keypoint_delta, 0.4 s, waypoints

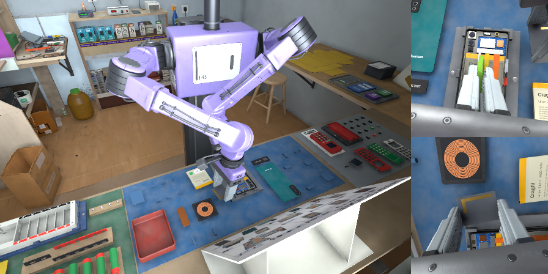R 56 574 451, -11 99 -3, -51 -3 86, 51. L 102 566 551, 35 78 -52, -91 17 -37, 10. Base. Camera 618, 0 62 78, 100 0 0

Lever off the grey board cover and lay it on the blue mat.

R496526495487500502507500502 L500500500509498504491502496 B500500501
